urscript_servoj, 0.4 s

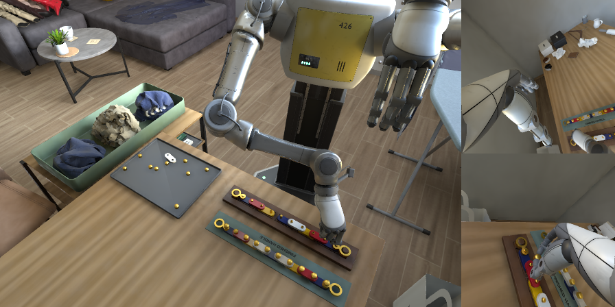R joints 58 15 -88 97 19 -69 79, 538 154 69, 0 0 -100, 88 48 0, 2, tips 18 40 122, 19 67 123, 7 49 68, -11 47 61. L joints 100 63 -58 123 83 -96 82, 581 130 582, 0 0 -100, -100 0 0, 104, tips 9 10 133, 25 -112 135, 6 -113 135, -11 -113 131. Torso joints 775. Base. Camera 1056 45 863, -66 -27 -71, -37 93 -1
servoj([1.0089, 0.2542, -1.5429, 1.6911, 0.3314, -1.1991, 1.3788]) # right
rq_move(250) # right
set_thumb([0.018, 0.040, 0.122]) # right
set_index([0.019, 0.067, 0.123]) # right
set_middle([0.007, 0.049, 0.068]) # right
set_ring([-0.011, 0.047, 0.061]) # right
servoj([1.7430, 1.0945, -1.0137, 2.1461, 1.4539, -1.6833, 1.4233]) # left
rq_move(0) # left
set_thumb([0.009, 0.010, 0.133]) # left
set_index([0.025, -0.112, 0.135]) # left
set_middle([0.006, -0.113, 0.135]) # left
set_ring([-0.011, -0.113, 0.131]) # left
set_torso([0.775])
set_base([0.000, 0.000, 0.0000])

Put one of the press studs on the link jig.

servoj([1.0375, 0.1695, -1.5611, 1.5783, 0.3470, -1.1729, 1.4088]) # right
rq_move(255) # right
set_thumb([0.018, 0.045, 0.120]) # right
set_index([0.019, 0.061, 0.121]) # right
set_middle([0.007, 0.048, 0.068]) # right
servoj([1.7436, 1.0934, -1.0135, 2.1457, 1.4542, -1.6834, 1.4241]) # left
set_base([0.000, 0.000, -0.0002])
